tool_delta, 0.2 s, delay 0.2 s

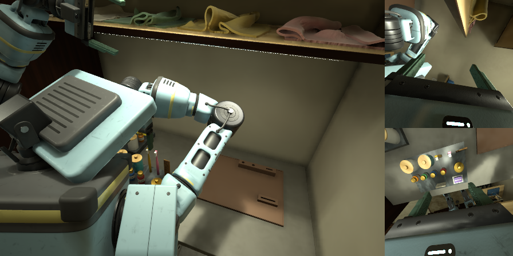R -183 472 577, 1 100 0, 93 -1 -37, 90. L -190 87 557, 92 32 -21, 31 -95 -4, 110. Base. Camera 734, 2 57 82, 100 -3 0

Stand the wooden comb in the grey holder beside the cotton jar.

R493494511500500500500 L500500500 B500500500
